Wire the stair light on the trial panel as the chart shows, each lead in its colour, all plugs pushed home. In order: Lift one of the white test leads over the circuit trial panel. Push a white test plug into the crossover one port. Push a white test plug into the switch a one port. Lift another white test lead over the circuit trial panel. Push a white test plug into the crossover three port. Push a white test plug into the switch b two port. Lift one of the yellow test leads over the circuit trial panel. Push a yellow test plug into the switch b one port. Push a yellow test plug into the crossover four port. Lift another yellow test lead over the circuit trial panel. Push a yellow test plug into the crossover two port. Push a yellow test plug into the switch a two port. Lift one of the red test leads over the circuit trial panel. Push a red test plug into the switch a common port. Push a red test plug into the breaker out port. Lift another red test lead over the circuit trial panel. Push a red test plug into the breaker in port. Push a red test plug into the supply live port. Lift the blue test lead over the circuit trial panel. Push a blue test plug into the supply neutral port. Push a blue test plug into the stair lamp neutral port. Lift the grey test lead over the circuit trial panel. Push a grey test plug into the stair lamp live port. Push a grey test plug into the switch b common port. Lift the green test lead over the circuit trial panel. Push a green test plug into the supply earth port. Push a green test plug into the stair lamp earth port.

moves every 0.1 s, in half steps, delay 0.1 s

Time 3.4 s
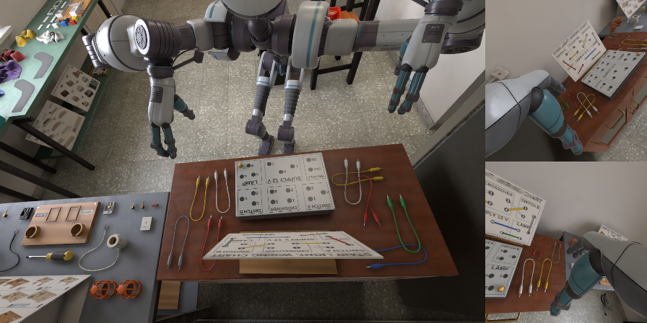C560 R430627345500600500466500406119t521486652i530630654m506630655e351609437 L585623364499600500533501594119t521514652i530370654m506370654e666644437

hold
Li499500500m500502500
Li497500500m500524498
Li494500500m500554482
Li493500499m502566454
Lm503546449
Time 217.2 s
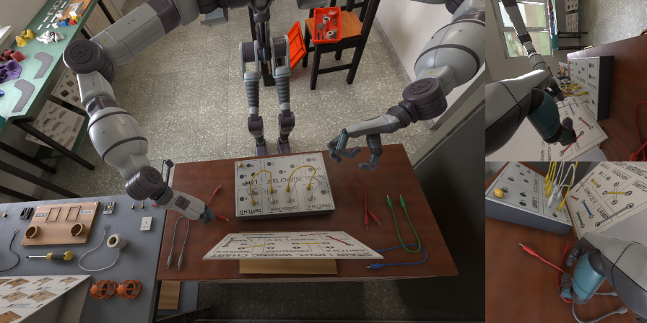C560 R427698303500600499588500452010t524537633i526580635m509555592e355601405 L553657323465554423592505461028t524476634i524408635m509446593e661611442

R500512500
R500510500
R500512500
R500514502500498500500
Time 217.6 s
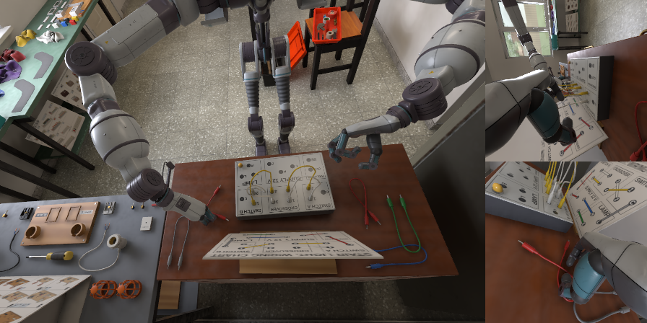C560 R427700303500600499588500452010t524537633i526580635m509555592e355603405 L553657323465554423592505461028t524476634i524408635m509446593e661611442

R500498502500500500500
hold
Ri500500501
R500502500
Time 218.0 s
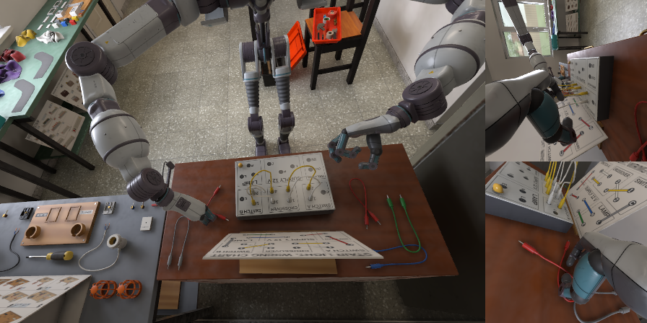C560 R427700303500600499588500452010t524537633i526580635m509555592e355603405 L553657323465554423592505461028t524476634i524408635m509446593e661611442

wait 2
Rt500502500i500497500
R500502500500498500500t500504500i501495500
Rt500504500
Rt500503500i501495500
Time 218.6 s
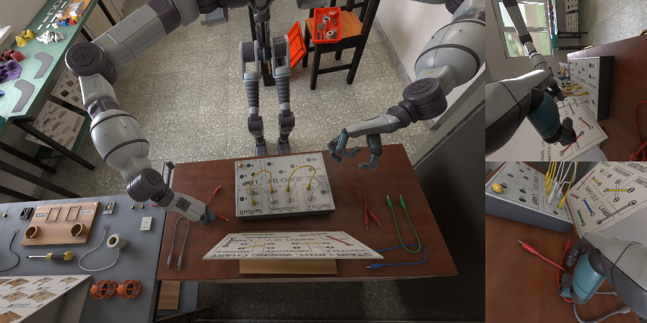C560 R427700303500600499588500452007t524538633i526577635m509555592e355603405 L553657323465554423592505461028t524476634i524408635m509446593e661611442

Rt500503500i500496500
Rt500503500i500496500
Rt500503500i500496501
Rt500504500i501496501
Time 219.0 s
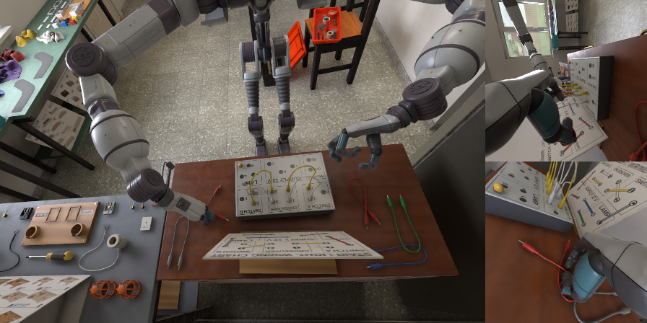C560 R427700303500600499588500452000t524542633i527571635m509555593e355603405 L553657323465554423592505461028t524476634i524408635m509446593e661611442

Rt500504500i501496501
Rt500504500i501495500
Rt500504500i500495500
Rt500505500i500495499
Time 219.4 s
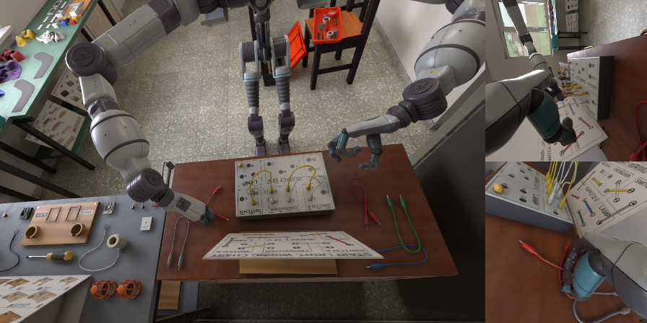C560 R427700303500600499588500452000t524546634i528567636m509555593e355603405 L553657323465554423592505461028t524476634i524408635m509446593e661611442

Rt500502499i500498499
Rt501509495i502492495m500500498
Rt502515491i503486491m500499496
R500500500t502517490i503484489
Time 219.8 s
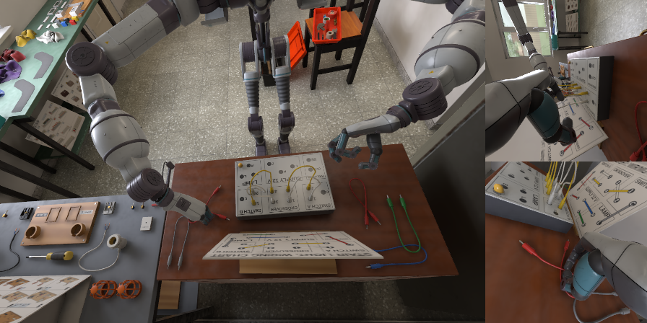C560 R427700303500600499588500452000t524548634i528565636m509555592e355603405 L553657323465554423592505461028t524476634i524408635m509446593e661611442

R500490500m500500496
R500480502m500500496
R502472504m500500496
R504464506m500500496
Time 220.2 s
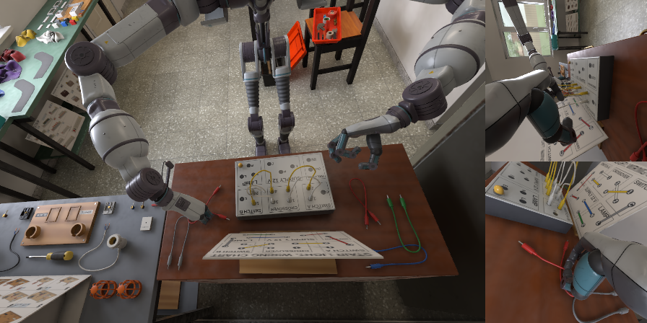C560 R427698303500600499588500452000t525549633i529563634m509554587e355603405 L553657323465554423592505461028t524476634i524408635m509446593e661611442

R506454508i503485491m500500496
R508446512m500500496e490466512
R510440516
R512430520m500501498
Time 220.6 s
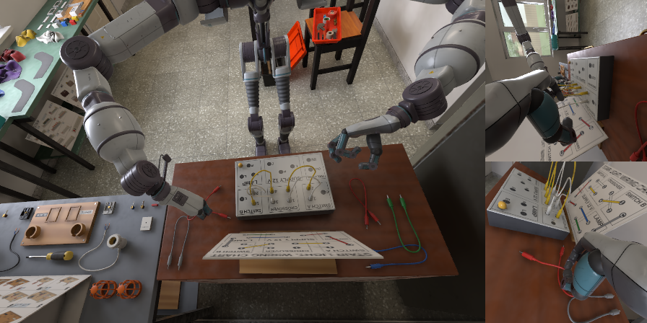C560 R428689305500600499588500452000t525549633i528563635m509554581e353598408 L553657323465554423592505461028t524476634i524408635m509446593e661611442

R511426524t502516491m500501498
R513418526m500502498e483460524
R517416530m500501499
R519418532502500502500
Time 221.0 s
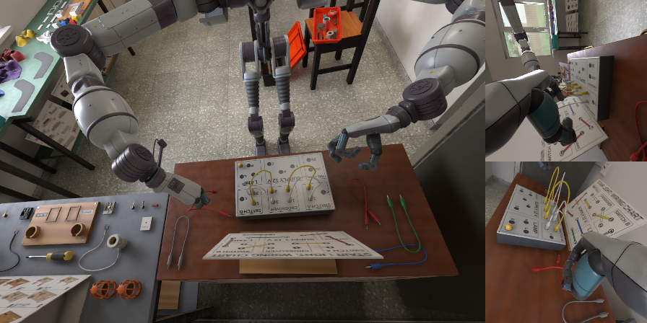C560 R431674310500600499588499452000t525549633i528563635m509555579e349591412 L553657323465554423592505461028t524476634i524408635m509446593e661611442

R521420534
R521420536e487464524
R521422540e485466528
R521424540e487468524
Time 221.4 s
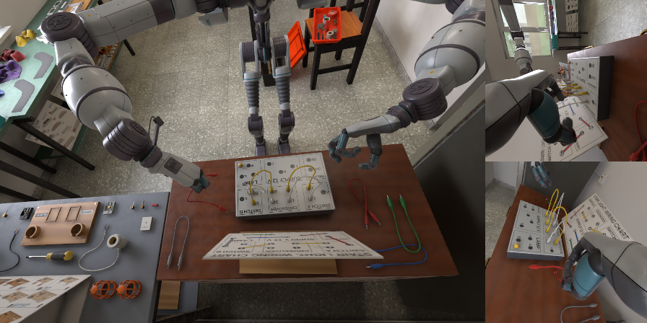C560 R435657317499600499588500452000t525549633i528563635m509556578e347584417 L553657323465554423592505461028t524476634i524408635m509446593e661611442

R521430536
R519438532
R517448528
R515456526
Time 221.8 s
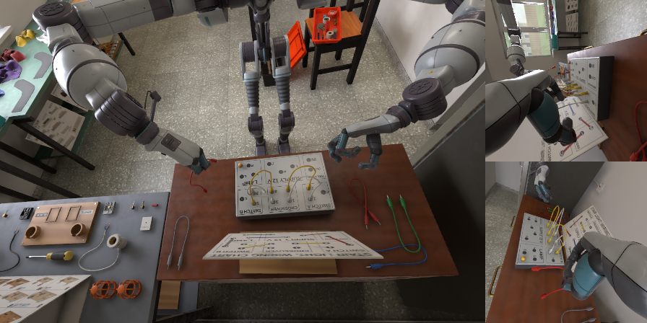C560 R439642325499600499588500452000t525549633i528563635m509556578e344578421 L553657323465554423592505461028t524476634i524408635m509446593e661611442

R514464522
R510470518e500484506
R508478512
R506484508
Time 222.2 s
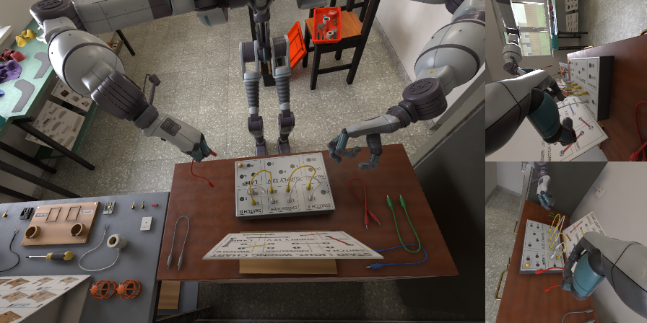C560 R442635330499600499588500452000t525549633i528563635m509556578e343576424 L553657323465554423592505461028t524476634i524408635m509446593e661611442

R504496506
hold
hold
hold
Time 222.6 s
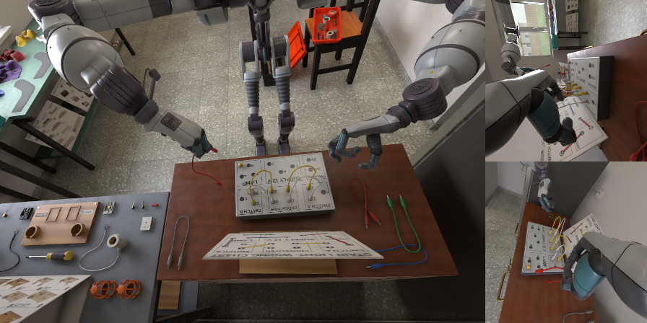C560 R443633331499600499588500452000t525549633i528563635m509556578e343575424 L553657323465554423592505461028t524476634i524408635m509446593e661611442

hold
hold
hold
hold
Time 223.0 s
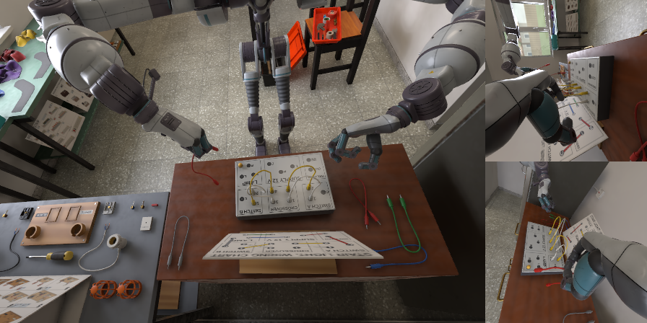C560 R443633331499600499588500452000t525549633i528563635m509556578e343575424 L553657323465554423592505461028t524476634i524408635m509446593e661611442

hold
hold
hold
hold
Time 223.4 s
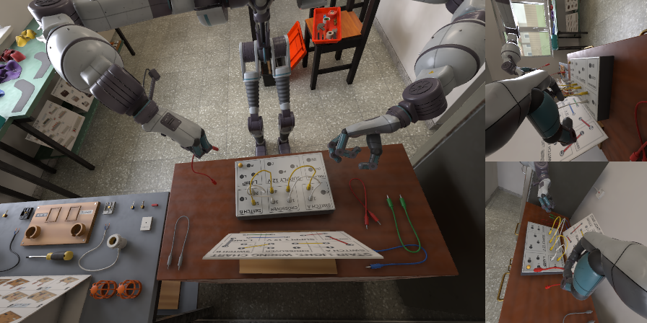C560 R443633331499600500588500452000t525549633i528563635m509556578e343575424 L553657323465554423592505461028t524476634i524408635m509446593e661611442

hold
hold
hold
hold
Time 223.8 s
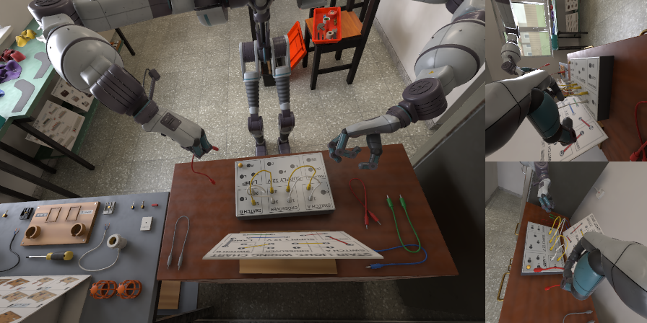C560 R443633331499600500588500452000t525549633i528563635m509556578e343575424 L553657323465554423592505461028t524476634i524408635m509446593e661611442

hold
hold
hold
hold
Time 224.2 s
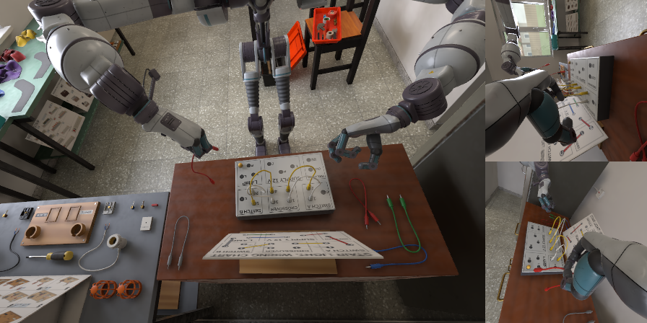C560 R443633331499600500588500452000t525549633i528563635m509556578e343575424 L553657323465554423592505461028t524476634i524408635m509446593e661611442

hold
hold
R506498504 L496488518500500502500
R514496508500498500500 L489474540502500504500
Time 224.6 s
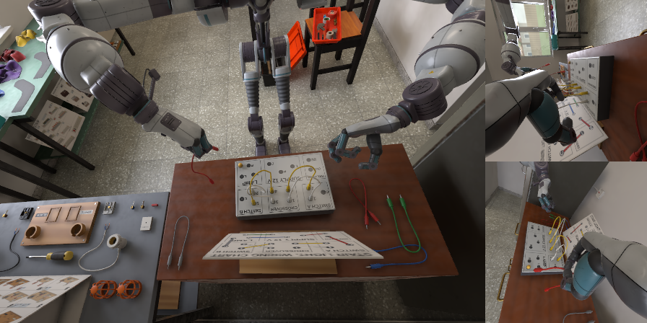C560 R443633331499600500588500452000t525549633i528563635m509556578e343575424 L553657323465554423592505461028t524476634i524408635m509446593e661611442

R526494517500496500500 L485458562502500506500
R536492523500494500500 L482452572502500506500
R545490527500492500500 L482448576502500506500
R553490527500492500500e514486482 L484448578504500508500
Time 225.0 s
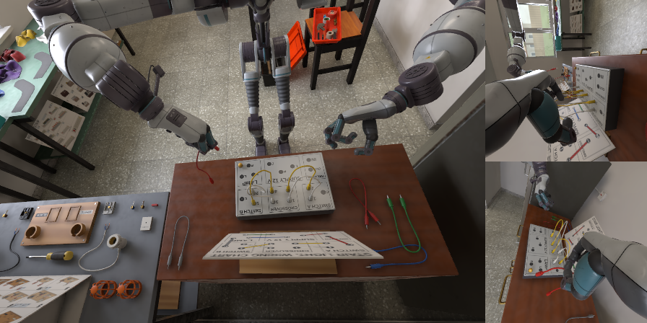C560 R447632334499600500589500455000t525549633i528563635m509556578e344574423 L550649334463553424592509462028t524476634i524408635m509446593e664608450

R563490527500490500500e518478478 L490448578504502508500
R573486530500488498500e525480471 L502450576504502508500
R587482530500486498500e533478461 L526454571502502506500
R595480528500486500500e543474451 L549460563502502506500
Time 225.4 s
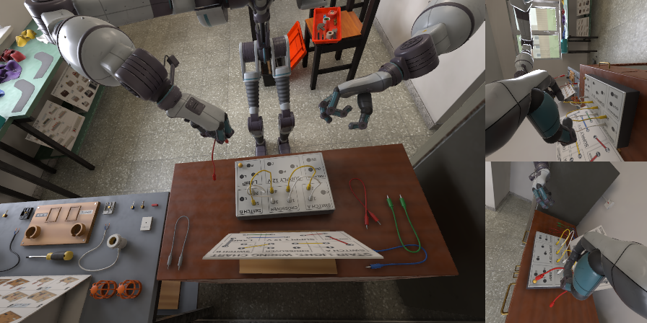C560 R460629340500600499592500461000t525549633i528563635m509556578e348571418 L548639351461553425591514462028t524476634i524408635m509446593e668603462

R600480522500484500500e551470445 L571474544
R602478514500484500500e555472443 L588488522502500502500
R602480502500484498500e565476437 L590506498502500500500
R602482494502484498500e571478436 L583518476500500498500
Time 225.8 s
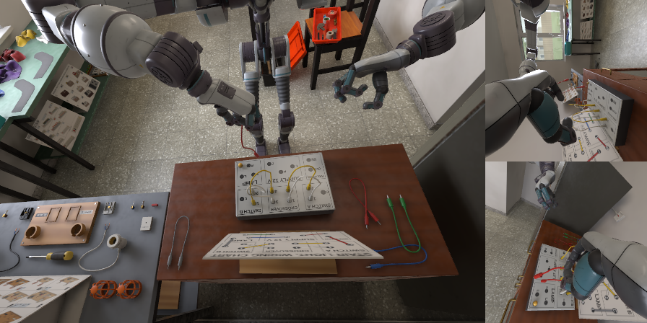C560 R480625345499600499596500471000t525549633i528563635m509556578e358565407 L561633361459553425591517462028t524476634i524408635m509446593e670597480

R600482484502484498500 L547534451498502494500
R599482478500484500500 L512546430498500490500
R597482468500486500500e587492436 L480550422498500490500
R595482462500486498500e587492442 L466548423498498492500
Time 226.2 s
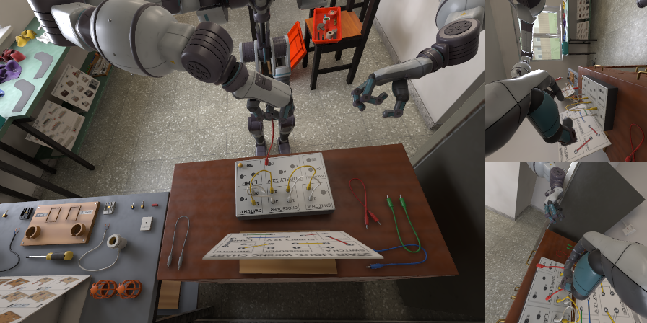C560 R501621343500600500598500483000t525549633i528563635m509556578e375561394 L572639353460553425591513461028t524476634i524408635m509446593e670599477

R591486458500486498500e589500444 L458548427498498492500
R587488458498486498500e589506448 L456546431496498490500
R579490456498488498500e585510454 L452546431496500492500
R569494458498490498500e575514462 L453546435498500494500
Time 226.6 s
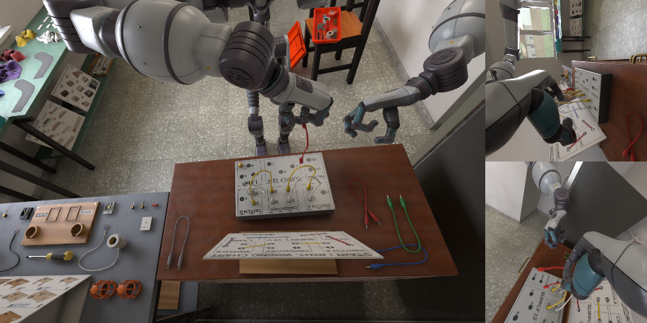C560 R521617334500600500600500493000t525549633i528563635m509556578e394561382 L564648337464555424592507461028t524476634i524408635m509446593e667605459

R559496459498492498500e565512469 L459538447e477514433
R549496463498494500500 L469524463498498498500e483506456
R539498471498494500500 L482510484
R530498479
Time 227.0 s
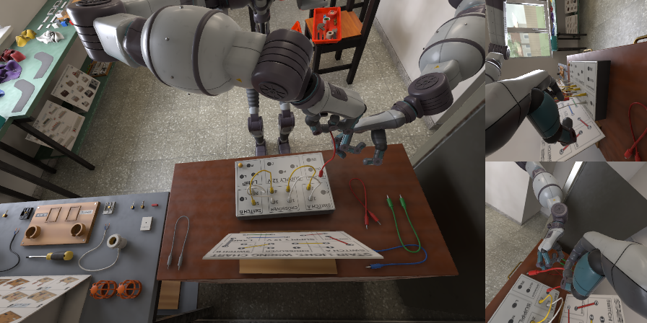C560 R534617325500600500600500499000t525549633i528563635m509556578e409563375 L556656326465555424592505461028t524476634i524408635m509446593e662609445

R522504484500498498500
R514504488500498498500
R506504492
hold
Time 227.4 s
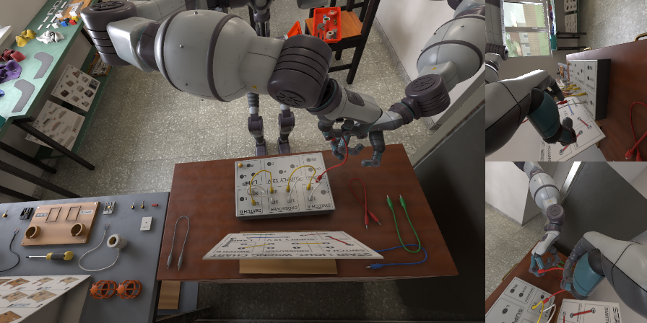C560 R539617322501600500600499502000t525549633i528563635m509556578e415565372 L556657325466555424592504461028t524476634i524408635m509446593e662609444

R500498500498500500500
hold
hold
hold
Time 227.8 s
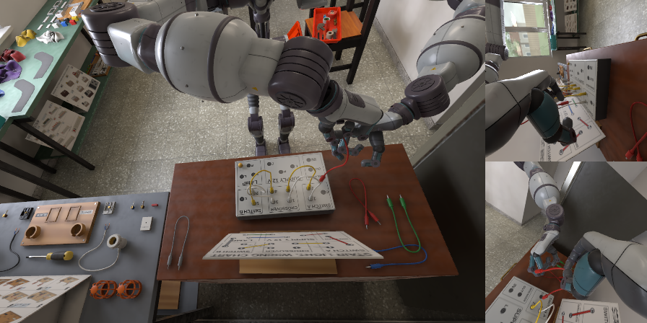C560 R539617321501600499600499502000t525549633i528563635m509556578e415565372 L555657325466555424592504461028t524476634i524408635m509446593e662609444

hold
hold
R500500500
hold
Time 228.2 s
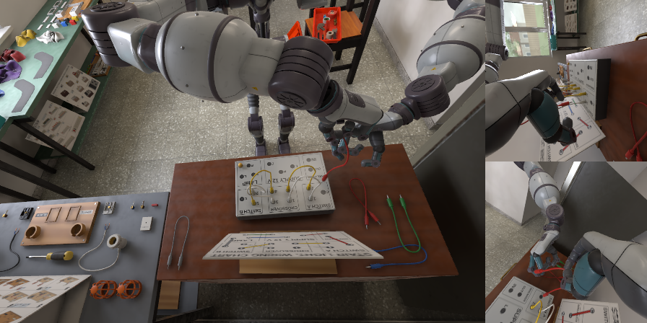C560 R539617321501600499600499502000t525549633i528563635m509556578e415565372 L555657325466555424592504461028t524476634i524408635m509446593e662609444

hold
hold
hold
hold
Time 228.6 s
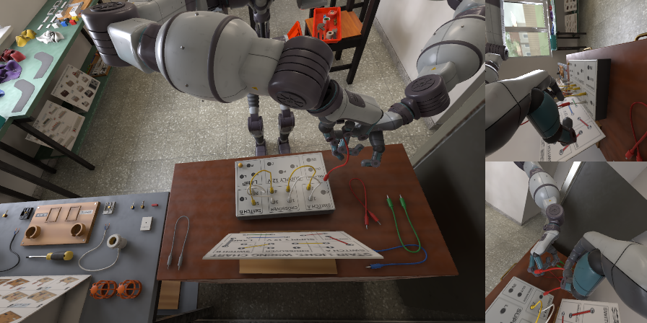C560 R539617321501600499600499502000t525549633i528563635m509556578e415565372 L555657325466555424592504461028t524476634i524408635m509446593e662609444

hold
hold
hold
hold
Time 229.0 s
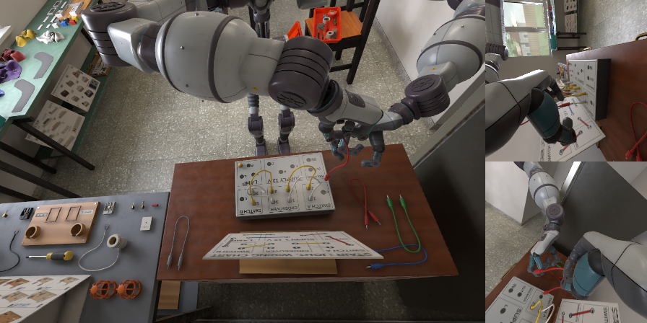C560 R539617321501600499600499502000t525549633i528563635m509556578e415565372 L555657325466555424592504461028t524476634i524408635m509446593e662609444

hold
hold
hold
Le500486496
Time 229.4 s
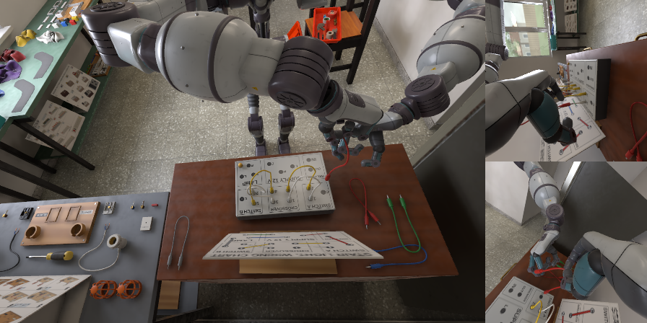C560 R539617321501600499600499502000t525549633i528563635m509556578e415565372 L555657325466555424592504461028t524476634i524408635m509446593e662609444

Le502470496
Le500464492
Le498464490
Le500464494
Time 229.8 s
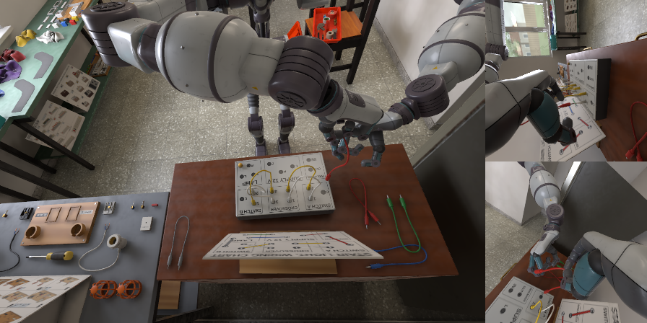C560 R539617321501600499600499502000t525549633i528563635m509556578e415565372 L555657325466554423592504462028t524476634i524408635m509446593e662605443

Le498464492
Le496464490
Le496464490
Le496466492
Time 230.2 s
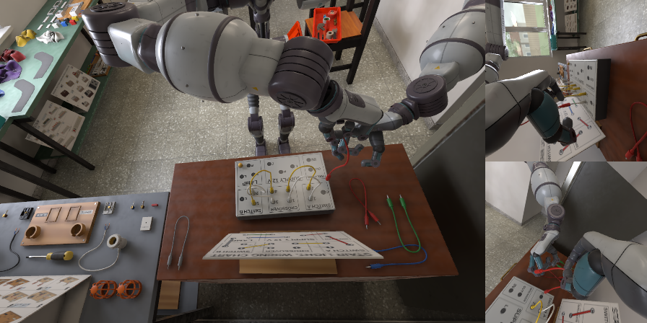C560 R539617321501600499600499502000t525549633i528563635m509556578e415565372 L555657325466554423592504461028t524476634i524408635m509446593e662597442

Le496464492
L502498500e492462488
Le492462488
Le494462492
